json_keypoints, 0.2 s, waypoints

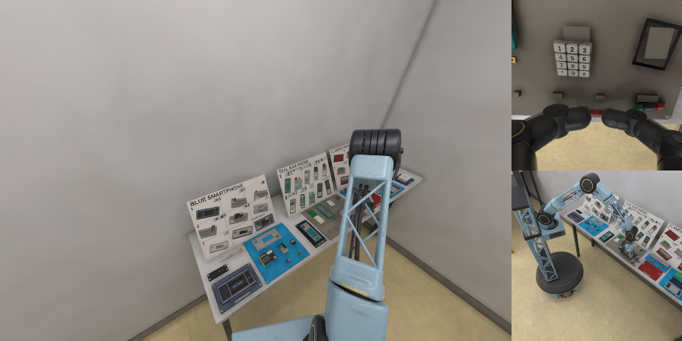R 600 -499 844, -6 -3 -100, 36 -93 0, 11, tips 0 -19 158, 30 120 161, 0 16 160, -30 119 162. Base. Camera 27 189 1635, 82 -13 -56, -16 -99 0
{"arm": {"points": [606.8, -495.5, 964.0, 594.6, -484.2, 844.1, 605.6, -513.0, 844.3], "thumb": [0.0, -18.6, 157.7], "index": [30.3, 120.1, 160.9], "middle": [0.0, 15.6, 159.9], "ring": [-30.3, 119.4, 161.7]}, "base": [0.0, 0.0, 0.000]}

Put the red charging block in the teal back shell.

{"arm": {"points": [633.4, -484.5, 957.3, 592.5, -484.8, 843.5, 603.4, -512.5, 843.5], "thumb": [0.0, -18.1, 157.2], "index": [30.3, 120.8, 160.1], "middle": [0.0, 14.9, 159.4], "ring": [-30.3, 122.9, 158.6]}, "base": [0.1, 0.0, 0.000]}
